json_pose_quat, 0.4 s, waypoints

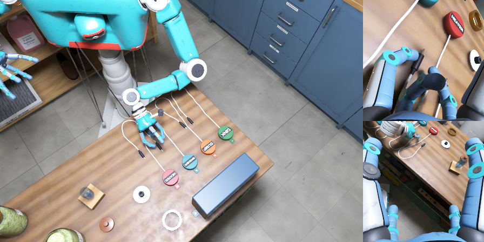R 387 -142 328, 24 81 -54, 78 -49 -39, 126, tips 0 -73 123, 72 0 123, 0 72 123, -72 0 123. L 466 292 31, 63 53 -57, 41 39 82, 66, tips 0 97 106, 18 0 123, 0 17 79, -18 0 123. Base. Camera 885 437 1086, -44 -4 -90, -8 100 -1
{"right": {"position": [0.387, -0.142, 0.328], "rotation": [0.371, -0.809, -0.340, -0.304], "gripper": 0.126, "thumb": [0.000, -0.073, 0.123], "index": [0.072, 0.000, 0.123], "middle": [0.000, 0.072, 0.123], "ring": [-0.072, 0.000, 0.123]}, "left": {"position": [0.466, 0.292, 0.031], "rotation": [0.206, 0.362, 0.807, 0.418], "gripper": 0.066, "thumb": [0.000, 0.097, 0.106], "index": [0.018, 0.000, 0.123], "middle": [0.000, 0.017, 0.079], "ring": [-0.018, 0.000, 0.123]}, "base": [0.000, 0.000, 0.000]}

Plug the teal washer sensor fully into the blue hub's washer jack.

{"right": {"position": [0.386, -0.142, 0.328]}, "left": {"position": [0.473, 0.297, 0.024], "gripper": 0.065, "thumb": [0.000, 0.098, 0.106], "index": [0.019, 0.000, 0.123], "ring": [-0.019, 0.000, 0.123]}, "base": [0.000, 0.000, -0.001]}
